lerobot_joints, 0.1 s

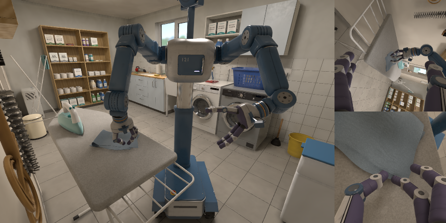R joints 110 13 72 -12 -59 -123, 532 -332 922, -37 -4 -93, -48 86 15, 22, tips 0 -12 146, 12 45 147, -12 9 147. L joints 109 3 68 73 -71 43, 652 37 1052, 5 -91 -40, 1 -40 92, 126, tips 0 76 146, 12 -74 147, -12 -74 147. Torso joints 838. Camera 1152 -136 1296, -94 -1 -34, -1 100 0
{"right_j1.pos": 110.4, "right_j2.pos": 12.6, "right_j3.pos": 71.5, "right_j4.pos": -12.0, "right_j5.pos": -58.7, "right_j6.pos": -123.5, "right_grip.pos": 17, "right_thumb_x.pos": 0.0, "right_thumb_y.pos": -12.2, "right_thumb_z.pos": 145.6, "right_index_x.pos": 11.5, "right_index_y.pos": 44.6, "right_index_z.pos": 146.9, "right_middle_x.pos": -11.5, "right_middle_y.pos": 8.6, "right_middle_z.pos": 146.7, "left_j1.pos": 109.1, "left_j2.pos": 3.1, "left_j3.pos": 67.5, "left_j4.pos": 73.5, "left_j5.pos": -71.3, "left_j6.pos": 42.6, "left_grip.pos": 100, "left_thumb_x.pos": 0.0, "left_thumb_y.pos": 75.6, "left_thumb_z.pos": 145.6, "left_index_x.pos": 11.5, "left_index_y.pos": -74.0, "left_index_z.pos": 146.6, "left_middle_x.pos": -11.5, "left_middle_y.pos": -74.0, "left_middle_z.pos": 146.6, "t1.pos": 837.8}

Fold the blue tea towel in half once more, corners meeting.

{"right_j1.pos": 115.0, "right_j2.pos": 18.1, "right_j3.pos": 75.9, "right_j4.pos": -14.8, "right_j5.pos": -56.5, "right_j6.pos": -119.7, "right_grip.pos": 17, "right_thumb_x.pos": 0.0, "right_thumb_y.pos": -12.2, "right_thumb_z.pos": 145.1, "right_index_x.pos": 11.5, "right_index_y.pos": 44.3, "right_index_z.pos": 146.9, "right_middle_x.pos": -11.5, "right_middle_y.pos": 8.4, "right_middle_z.pos": 147.3, "left_j1.pos": 109.0, "left_j2.pos": 3.0, "left_j3.pos": 67.4, "left_j4.pos": 73.6, "left_j5.pos": -71.3, "left_j6.pos": 42.7, "left_grip.pos": 100, "left_thumb_x.pos": 0.0, "left_thumb_y.pos": 75.2, "left_thumb_z.pos": 145.0, "left_index_x.pos": 11.5, "left_index_y.pos": -73.5, "left_index_z.pos": 146.6, "left_middle_x.pos": -11.5, "left_middle_y.pos": -73.5, "left_middle_z.pos": 146.6, "t1.pos": 837.7}
